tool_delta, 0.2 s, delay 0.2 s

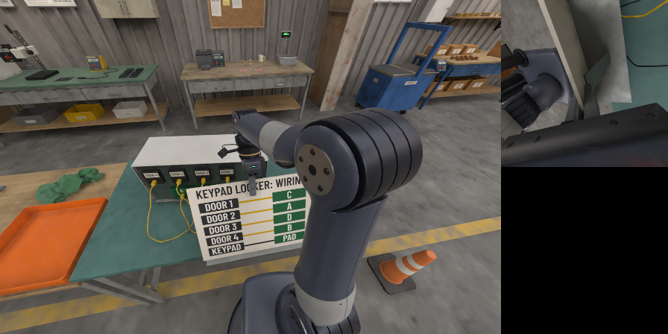R 7 450 339, 8 91 -41, -15 42 89, 4. Base. Head 0 45. Camera 760, 0 70 71, 100 0 0

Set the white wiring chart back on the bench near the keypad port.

R507546502501500500496 B500500500 E501500
